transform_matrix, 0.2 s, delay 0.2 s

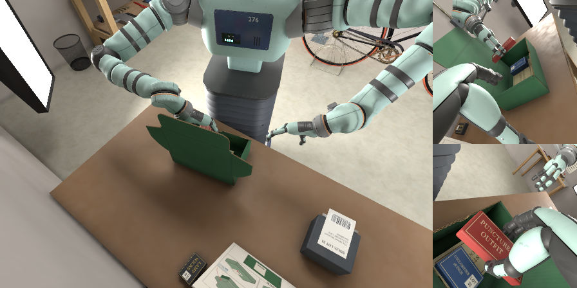R 391 -60 136, -1 1 -100, -8 100 1, 40, tips 13 12 105, 18 64 105, 4 65 106. L 373 205 152, 0 -24 -97, -18 95 -24, 81, tips 13 17 100, 18 -95 102, 4 -96 102. Base. Camera 827 129 761, -53 -18 -83, -26 96 -5
right matrix: -0.997 -0.078 -0.007 0.391 -0.078 0.997 0.008 -0.060 0.006 0.008 -1.000 0.136; gripper: 0.040; thumb: 0.013 0.012 0.105; index: 0.018 0.064 0.105; middle: 0.004 0.065 0.106
left matrix: -0.984 -0.177 -0.002 0.373 -0.172 0.955 -0.243 0.205 0.045 -0.239 -0.970 0.152; gripper: 0.081; thumb: 0.013 0.017 0.100; index: 0.018 -0.095 0.102; middle: 0.004 -0.096 0.102
base: 0.000 0.000 0.000

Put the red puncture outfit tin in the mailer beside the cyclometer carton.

right matrix: -0.988 0.155 0.006 0.408 0.155 0.988 0.019 -0.001 -0.003 0.020 -1.000 0.087; gripper: 0.025; thumb: 0.015 0.029 0.102; index: 0.018 0.053 0.103; middle: 0.003 0.058 0.104
left matrix: -0.984 -0.177 -0.001 0.373 -0.172 0.955 -0.243 0.206 0.044 -0.239 -0.970 0.152; thumb: 0.012 0.017 0.100; index: 0.018 -0.098 0.099; middle: 0.004 -0.097 0.101
